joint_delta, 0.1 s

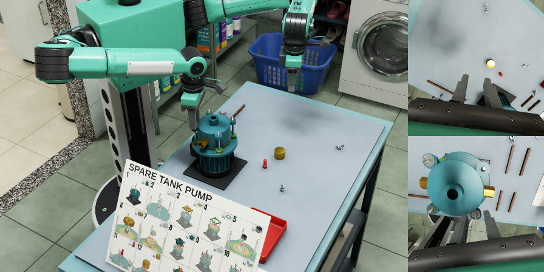R joints 116 23 -108 108 -69 77 36, 506 -40 220, 0 -1 -100, 67 -74 1, 30. L joints 108 53 -96 102 102 -96 -84, 574 292 259, 0 0 -100, 73 -69 0, 30. Torso joints 630. Base. Camera 1564 -676 1123, -67 42 -61, 56 83 -4

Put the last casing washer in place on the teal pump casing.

R519502520468529536481540 B500500500
